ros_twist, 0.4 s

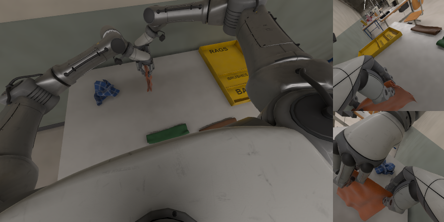R 705 -70 985, 0 0 -100, 9 100 0, 0, tips 18 45 133, 25 60 135, 7 58 134, -11 46 60. L 594 -61 984, 0 0 -100, 9 100 0, 0, tips 17 -41 133, 26 -58 135, 6 -58 135, -11 -46 61. Base. Camera 116 -20 1463, 41 -14 -90, -31 -95 0

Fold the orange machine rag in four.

right_twist: {linear: {x: -0.007, y: -0.014, z: -0.012}, angular: {x: 0.00, y: 0.00, z: 0.00}}
right_gripper: {position: 0.000}
right_thumb: {thumb_x: 0.000, thumb_y: 0.000, thumb_z: 0.000}
right_index: {index_x: 0.000, index_y: 0.000, index_z: 0.000}
right_middle: {middle_x: 0.000, middle_y: 0.000, middle_z: 0.000}
right_ring: {ring_x: 0.000, ring_y: 0.000, ring_z: 0.000}
left_twist: {linear: {x: -0.006, y: -0.015, z: -0.011}, angular: {x: 0.00, y: 0.00, z: 0.00}}
left_gripper: {position: 0.000}
left_thumb: {thumb_x: 0.000, thumb_y: 0.000, thumb_z: 0.000}
left_index: {index_x: 0.000, index_y: 0.000, index_z: 0.000}
left_middle: {middle_x: 0.000, middle_y: 0.000, middle_z: 0.000}
left_ring: {ring_x: 0.000, ring_y: 0.000, ring_z: 0.000}
cmd_vel: {linear: {x: 0.000, y: 0.000}, angular: {z: 0.000}}
